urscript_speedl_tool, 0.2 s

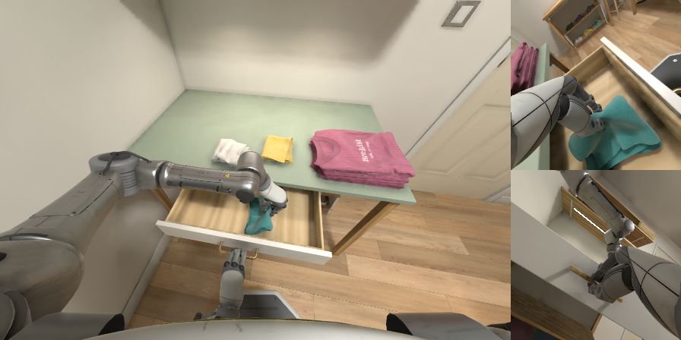R -62 648 187, 15 50 85, 9 -87 49, 0, tips 18 46 133, 24 54 135, 6 50 132, -11 54 131. L 56 610 322, -16 99 2, -97 -16 16, 6, tips 16 -33 135, 26 -55 136, 1 -56 137, -12 -51 131. Base. Head 0 49. Camera 1329, 0 75 66, 100 0 0

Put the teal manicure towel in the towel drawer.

speedl(in_tool([-0.002, 0.000, 0.000, 0.00, 0.00, 0.00]), a=5) # right
rq_move(255) # right
set_thumb([0.000, 0.000, 0.000]) # right
set_index([0.000, 0.000, 0.000]) # right
set_middle([0.000, 0.000, 0.000]) # right
set_ring([0.000, 0.000, 0.000]) # right
speedl(in_tool([0.003, -0.103, 0.019, 0.03, -0.03, -0.01]), a=5) # left
rq_move(255) # left
set_thumb([0.000, 0.000, 0.000]) # left
set_index([0.000, 0.000, 0.000]) # left
set_middle([0.000, 0.000, 0.000]) # left
set_ring([0.000, 0.000, 0.000]) # left
set_base([0.000, 0.000, 0.00])
set_head([0.00, 0.00])
